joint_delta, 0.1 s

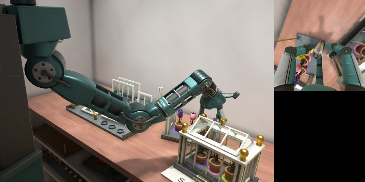R joints 50 50 76 23 -77 145, 520 -460 131, 18 -21 -96, -95 21 -23, 40, tips 0 -29 152, 24 14 152, -24 14 152. Torso joints 588. Base. Camera -392 -540 573, 84 42 -34, 45 -89 2

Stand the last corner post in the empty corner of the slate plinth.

R498509506497487508506t500497500i503502500m497502500 B500500500
